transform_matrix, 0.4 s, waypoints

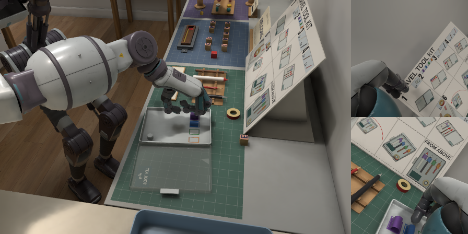R 645 -13 35, 1 2 -100, 86 51 2, 20, tips 24 32 133, 24 89 138, 9 54 93. L 570 407 368, 0 0 -100, -100 0 0, 119, tips 21 14 152, 30 -130 154, 6 -130 154. Camera 1068 -567 643, -48 57 -66, 78 62 -3
right matrix: -0.513 0.858 0.010 0.645 0.858 0.513 0.019 -0.013 0.011 0.019 -1.000 0.035; gripper: 0.020; thumb: 0.024 0.032 0.133; index: 0.024 0.089 0.138; middle: 0.009 0.054 0.093
left matrix: 0.000 -1.000 -0.001 0.570 -1.000 0.000 0.000 0.407 0.000 0.001 -1.000 0.368; gripper: 0.119; thumb: 0.021 0.014 0.152; index: 0.030 -0.130 0.154; middle: 0.006 -0.130 0.154

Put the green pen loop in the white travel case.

right matrix: -0.426 0.904 0.039 0.517 0.905 0.426 0.021 0.088 0.003 0.044 -0.999 0.041; gripper: 0.018; thumb: 0.024 0.031 0.133; index: 0.025 0.085 0.135
left matrix: 0.000 -1.000 0.000 0.569 -1.000 0.000 -0.001 0.408 0.001 0.000 -1.000 0.368
